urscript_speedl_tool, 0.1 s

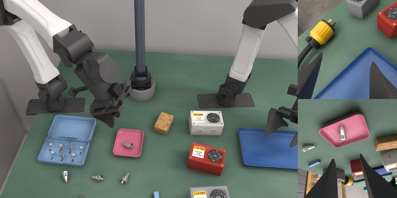R -98 673 548, 50 84 -18, 34 0 94, 38. L 366 669 483, -49 55 -68, -56 40 73, 75. Camera 1579, 1 73 68, 100 -1 0

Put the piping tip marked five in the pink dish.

halt
